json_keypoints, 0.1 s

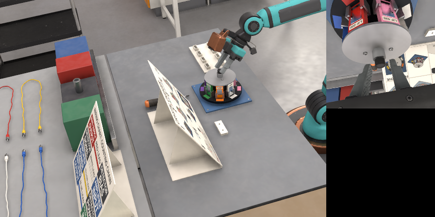R 560 122 998, 60 25 -76, -39 92 0, 36. Camera 632 1679 2041, 10 -78 -62, -99 -3 -12
{"arm": {"points": [487.3, 91.9, 1089.0, 570.4, 96.7, 998.2, 548.8, 148.1, 998.2]}}

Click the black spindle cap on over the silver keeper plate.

{"arm": {"points": [487.4, 91.5, 1098.8, 570.5, 96.6, 1008.0, 548.9, 148.0, 1008.2]}}
